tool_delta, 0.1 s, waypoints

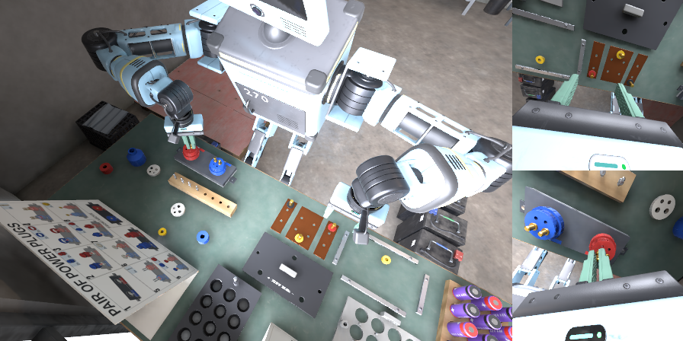R -204 666 520, 0 100 0, -99 0 -11, 6. L 236 580 219, -1 100 1, -86 -1 51, 68. Base. Camera 754, 3 85 53, 100 -3 0

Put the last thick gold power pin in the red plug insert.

R500500505500500500494 L500500500 B500500500
